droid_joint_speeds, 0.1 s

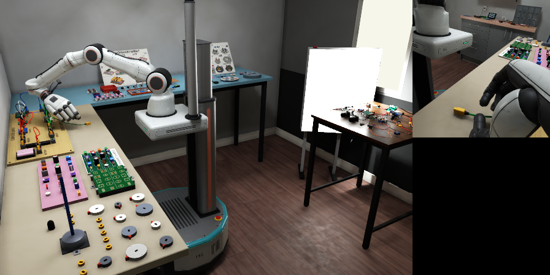R joints 33 61 60 -105 -148 111, 472 -247 891, -51 5 -86, -22 96 19, 6, tips 24 47 155, 25 87 157, 9 61 106, -14 57 94, -30 56 84. Torso joints 529. Base. Camera 620 1661 1516, -41 -82 -39, -89 45 -2

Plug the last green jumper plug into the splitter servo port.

[0.03, -0.16, 0.42, -0.48, 0.54, -0.52, 0.97, 0.004, 0.024, -0.005, 0.006, -0.026, -0.014, 0.001, -0.001, -0.022, 0.000, 0.000, -0.011, 0.000, 0.000, 0.000, -0.001, 0.000, 0.000, 0.00]
